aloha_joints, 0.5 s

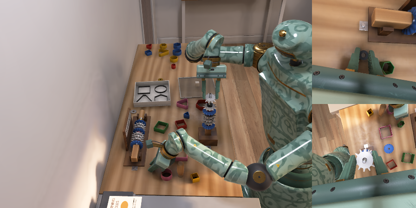R joints 103 28 -52 117 -127 127 -27, 448 -50 253, 12 38 -92, 95 -31 0, 39. L joints 78 12 -55 70 67 -84 -136, 721 40 16, 49 -26 -83, -45 -89 2, 20. Torso joints 178. Base. Camera 818 816 937, -13 -78 -61, -97 22 -6
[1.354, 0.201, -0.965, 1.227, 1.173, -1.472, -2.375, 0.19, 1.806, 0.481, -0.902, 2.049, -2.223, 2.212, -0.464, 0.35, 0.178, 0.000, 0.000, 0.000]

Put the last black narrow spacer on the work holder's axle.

[1.352, 0.200, -0.965, 1.221, 1.172, -1.467, -2.380, 0.00, 1.582, 0.552, -0.766, 2.196, -2.267, 2.077, -0.420, 0.27, 0.179, 0.000, 0.000, 0.000]
